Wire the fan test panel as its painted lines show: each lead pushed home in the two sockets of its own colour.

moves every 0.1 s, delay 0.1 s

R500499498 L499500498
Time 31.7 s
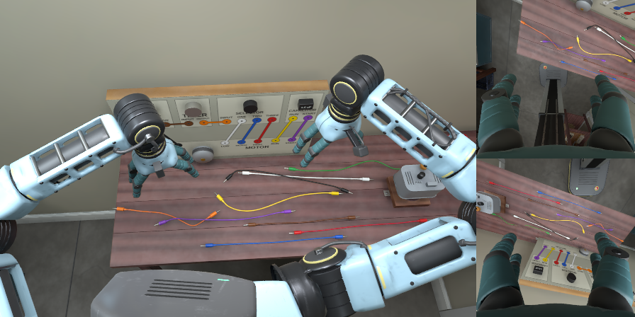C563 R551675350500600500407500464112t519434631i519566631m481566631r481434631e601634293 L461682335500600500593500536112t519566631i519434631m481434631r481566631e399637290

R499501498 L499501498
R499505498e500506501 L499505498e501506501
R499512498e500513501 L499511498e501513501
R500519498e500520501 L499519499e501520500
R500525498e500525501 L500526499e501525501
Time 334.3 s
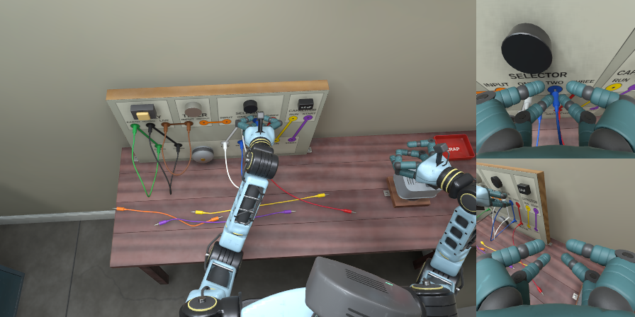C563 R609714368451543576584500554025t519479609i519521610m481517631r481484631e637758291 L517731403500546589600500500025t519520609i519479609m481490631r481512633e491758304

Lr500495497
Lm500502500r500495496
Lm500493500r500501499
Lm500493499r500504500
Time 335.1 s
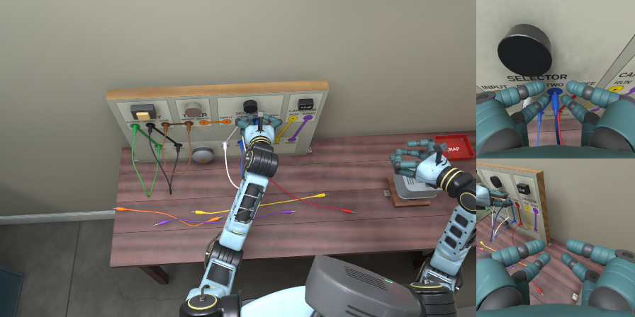C563 R609714368451543576584500554025t519479609i519521610m481517631r481484631e637759291 L517731404500545589600500500025t519520609i519479609m481481630r481517632e491758304

Lr500499499
hold
Lr500500499
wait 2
L499502489500497500500
L499503481500495499500
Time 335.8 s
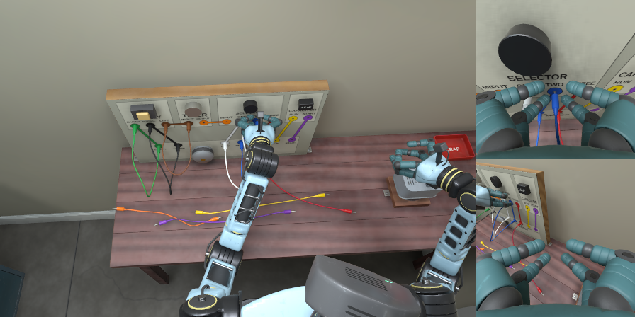C563 R609714368451543576584500554025t519479609i519521610m481517631r481484631e637759291 L517731404500545589600500500025t519520609i519479609m481483631r481517631e491758304

L499503481500495499500
hold
hold
hold
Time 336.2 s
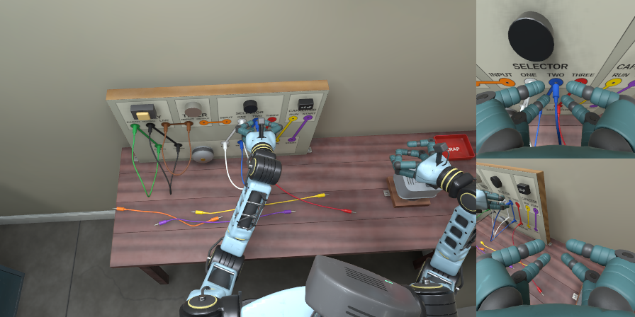C563 R609714368451543576584500554025t519479609i519521610m481517631r481484631e637759291 L516732399496545589600500505025t519520609i519479609m481483631r481517631e492760301

hold
hold
Lm500508500r500492500
Lm500511498r500489498
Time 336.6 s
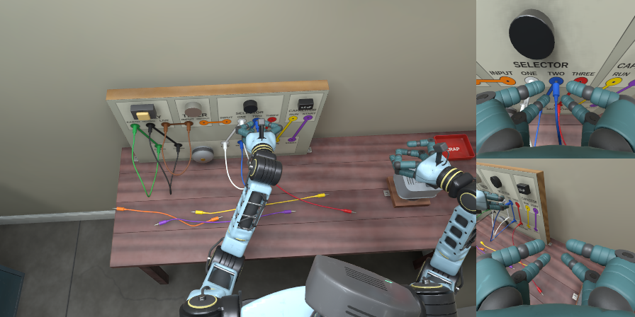C563 R609714368451543576584500554025t519479609i519521610m481517631r481484631e637759291 L516732399496545589600500505025t519520609i519479609m481485631r481516631e492760301

Lm500511498r500489498
Lm500507498
Lm500508497r500490497
Lm500512495r500487495
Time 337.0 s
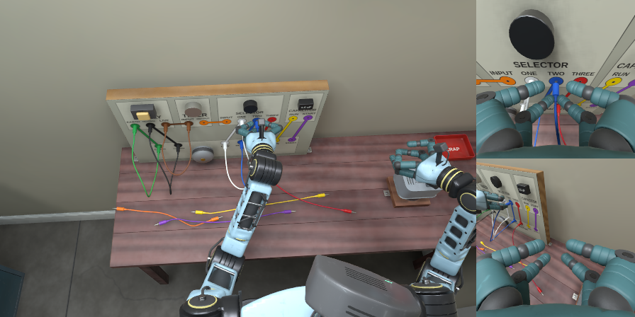C563 R609714368451543576584500554025t519479609i519521610m481517631r481484631e637759291 L516732399496545589600500505025t519520609i519479609m481491631r481509631e492760301

Lm500515493r500486494
Lr500485492
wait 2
L498500505
L498500510
L498500515e497493509
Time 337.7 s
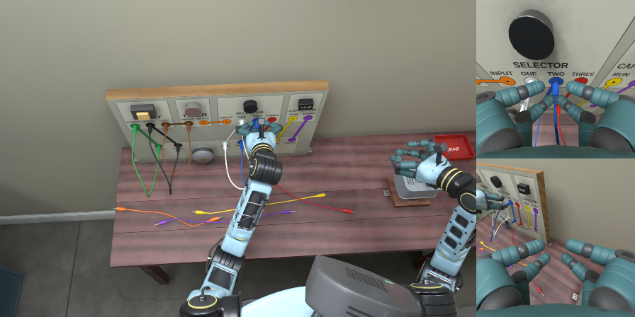C563 R609714368451543576584500554025t519479609i519521610m481517631r481484631e637759291 L516732399496545589600500505025t519520609i519479609m481492631r481508630e492760301

L498501517
L497502516m500505498r500495499
L497502514m500508497r500492498
Lm500511496r500489497
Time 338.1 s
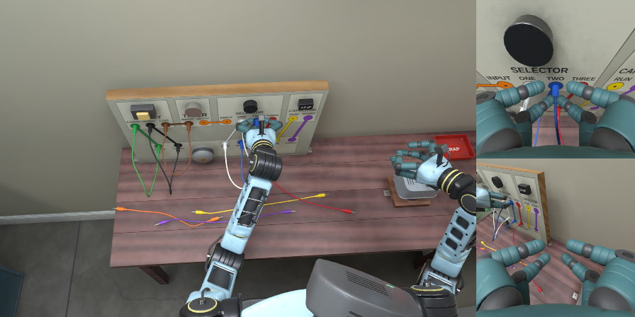C563 R609714367451542576584500555025t519479609i519521610m481517631r481484631e637758291 L516732401496546589600500505025t519520609i519479609m481492630r481509630e492758303

Lm500513495
hold
L497502511
L497502507
L498502502
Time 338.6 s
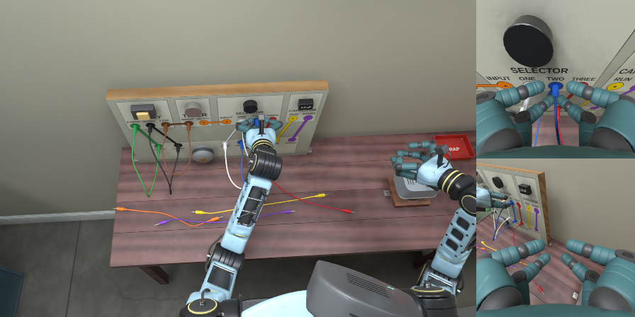C563 R610714367451542576584500554025t519479609i519521610m481517631r481484631e637758291 L517732401496547588600500505025t519520609i519479609m481492630r481508630e492758304

L498501498
L498501496
L498501496
Lm500506497r500493496
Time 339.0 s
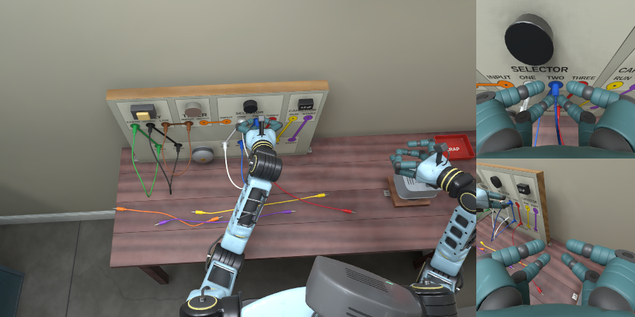C563 R610714368451543576584500554025t519479609i519521610m481517631r481484631e637758291 L516732401496546589600500505025t519520609i519479609m481492630r481509631e492758303

Lm500509496r500489494
Lm500512494r500487493
L499500498m500515492r500485492
hold
Lm500499498r500499497
Lm500493499r500507499
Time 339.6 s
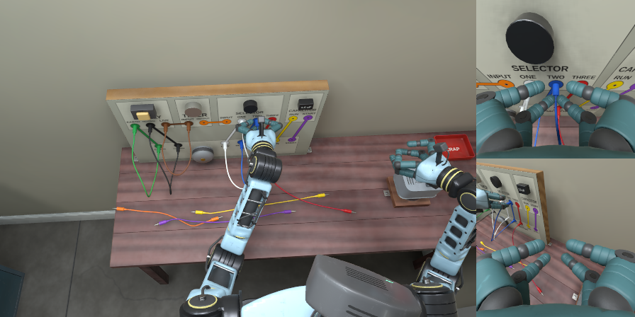C563 R609714368451543576584500554025t519479609i519521610m481517631r481484631e637758291 L516732401496545589600500505025t519520609i519479609m481492630r481509630e492759302

Lr500507499
Lm500493499r500507499
Lm500494501r500505501
Lm500497502r500502502
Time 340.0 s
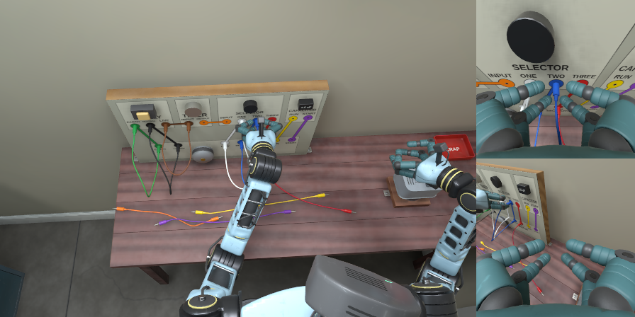C563 R609714368451543576584500554025t519479609i519521610m481517631r481484631e637758291 L516732400496545589600500505025t519520609i519479609m481486629r481515629e492759302

Lr500500502
hold
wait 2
L500489487
L503478475500502500500
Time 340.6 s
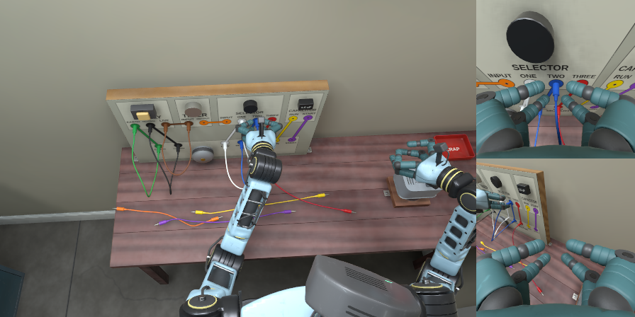C563 R609714368451543576584500554025t519479609i519521610m481517631r481484631e637758291 L516732400496545589600500505025t519520609i519479609m481483631r481517631e492759302

L510469461501506500500
L518469453501512500500e503502498
L528480451500518500500
L536495453500523501500
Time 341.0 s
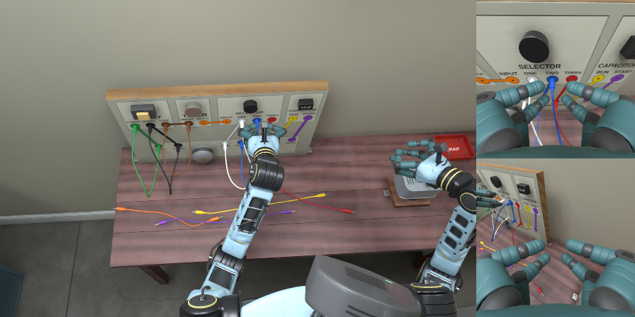C563 R609714368451543576584500554025t519479609i519521610m481517631r481484631e637759291 L519724391501545590600500500025t519520609i519479609m481483631r481517631e493760301

L542512459500525501500
L544525464500526500500
L545535470500526500500
L544542474500526499500e483518467
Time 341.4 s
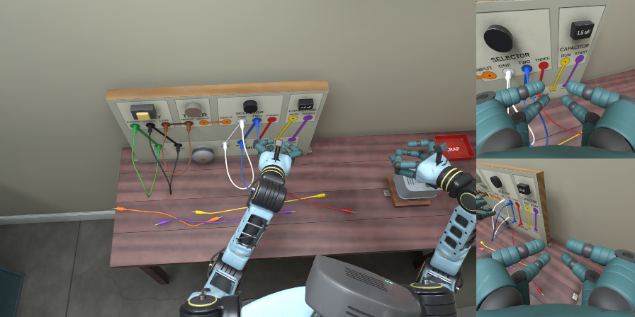C563 R609714368451543576584500555025t519479609i519521610m481517631r481484631e637759292 L534727376525544586596501471025t519520609i519479609m481483631r481517631e492766292

L543547478500526499500
L541550481500526499500
L540552484500526499500
L539554486501526499500
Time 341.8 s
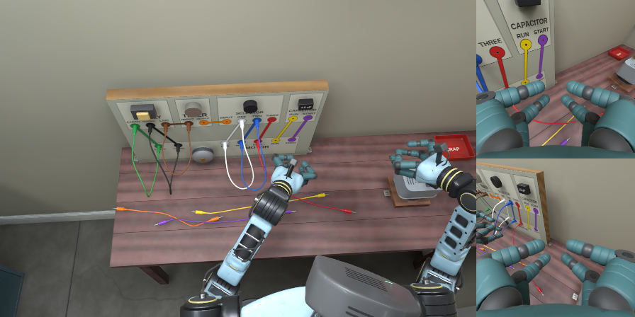C563 R609714368451543576584500555025t519479609i519521610m481517631r481484631e637759292 L547740370545544577586501449025t519520609i519479609m481483631r481517631e488769285

L538555489501526499500
L536557491500526499500
L534558495500527499500
L533559498500528499500
